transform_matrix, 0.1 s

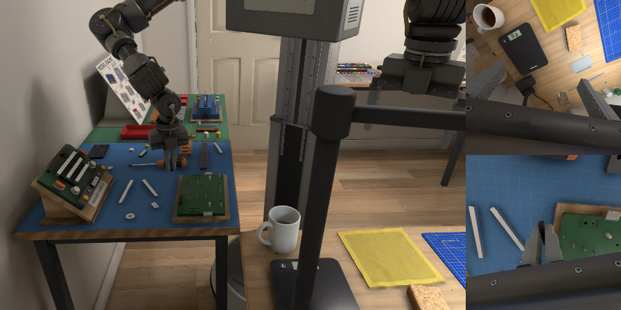R 371 -206 68, 0 0 -100, -84 54 0, 7. L 399 412 363, 0 0 -100, 0 100 0, 110. Camera 998 479 590, -72 -51 -47, -59 81 2
right matrix: -0.542 -0.841 0.000 0.371 -0.841 0.542 -0.002 -0.206 0.002 -0.001 -1.000 0.068; gripper: 0.007
left matrix: -1.000 0.000 -0.001 0.399 0.000 1.000 0.000 0.412 0.001 0.000 -1.000 0.363; gripper: 0.110

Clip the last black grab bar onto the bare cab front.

right matrix: -0.735 -0.678 -0.001 0.376 -0.678 0.735 -0.002 -0.161 0.002 -0.001 -1.000 0.062; gripper: 0.000
left matrix: -1.000 -0.001 0.000 0.398 -0.001 1.000 0.000 0.412 0.000 0.000 -1.000 0.363
